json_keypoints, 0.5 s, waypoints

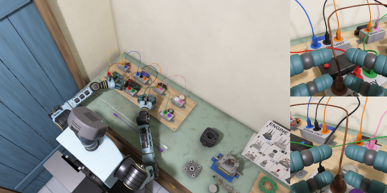R 575 84 123, 84 49 -21, 51 -86 0, 13, tips 19 -14 109, 19 15 109, -19 15 109, -19 -15 109. L 577 298 119, 85 -47 -22, -49 -87 -1, 13, tips 19 14 109, 19 -15 109, -19 -15 109, -19 14 109. Base. Camera -46 -428 1408, 40 34 -85, 61 -79 -3
{"right": {"points": [473.6, 25.1, 148.7, 566.4, 98.5, 123.0, 583.0, 70.3, 123.0], "thumb": [18.6, -14.3, 109.3], "index": [18.6, 14.5, 109.4], "middle": [-18.6, 14.6, 109.0], "ring": [-18.6, -14.7, 109.0]}, "left": {"points": [475.0, 355.4, 145.2, 569.2, 284.1, 118.6, 585.2, 312.8, 118.8], "thumb": [18.6, 14.2, 109.5], "index": [18.6, -14.8, 109.1], "middle": [-18.6, -14.7, 109.3], "ring": [-18.6, 14.4, 109.0]}, "base": [0.0, 0.0, 0.000]}

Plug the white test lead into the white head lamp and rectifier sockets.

{"right": {"points": [439.6, -37.0, 223.0, 505.7, 39.0, 155.9, 528.7, 16.6, 161.0], "index": [18.6, 14.4, 109.5], "middle": [-18.6, 14.3, 109.1], "ring": [-18.6, -14.6, 109.1]}, "left": {"points": [431.3, 354.8, 226.0, 522.9, 335.2, 149.1, 532.3, 365.0, 159.9], "thumb": [18.6, 14.7, 109.7], "index": [18.6, -15.2, 109.3], "middle": [-18.6, -14.6, 109.4], "ring": [-18.6, 14.3, 109.1]}}
